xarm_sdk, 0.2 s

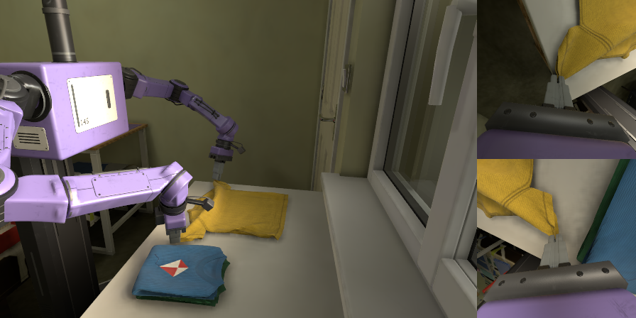R 418 -139 784, -16 29 -95, 46 -83 -33, 2. L 417 301 784, -15 -29 -95, -46 -83 33, 2. Base. Camera 723 -786 1258, -18 93 -33, 98 20 1
right.set_servo_cartesian([417.6, -139.0, 783.8, -161.0, 0.0, 28.9])
right.set_gripper_position(16)
left.set_servo_cartesian([417.3, 301.0, 784.3, 161.0, -0.1, -28.8])
left.set_gripper_position(22)
base.move(0.0, 0.0, 0.0)

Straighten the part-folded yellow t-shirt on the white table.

right.set_servo_cartesian([416.7, -140.1, 781.8, -161.1, 0.0, 28.9])
right.set_gripper_position(0)
left.set_servo_cartesian([417.4, 301.0, 782.2, 161.1, -0.2, -28.8])
left.set_gripper_position(49)
